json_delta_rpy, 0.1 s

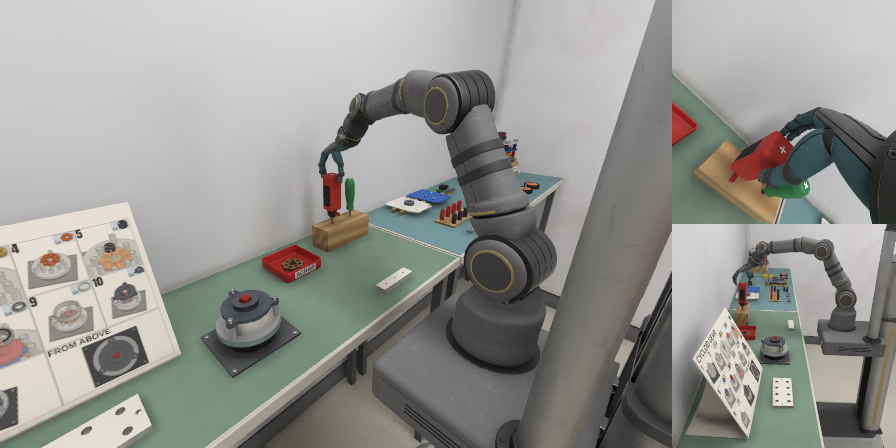R 592 -114 220, 2 0 -100, 100 2 2, 55, tips 13 6 105, 17 73 105, 3 76 105. Base. Camera -71 489 453, 67 -63 -39, -68 -73 -1

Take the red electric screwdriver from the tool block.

{"arm": {"position": {"x": 0.0, "y": -0.9, "z": -4.5}, "grip": 0.56, "thumb": {"thumb_x": 0.0, "thumb_y": 9.8, "thumb_z": 0.1}, "index": {"index_x": 0.0, "index_y": -5.8, "index_z": 0.1}, "middle": {"middle_x": 0.0, "middle_y": -1.6, "middle_z": 0.0}}}
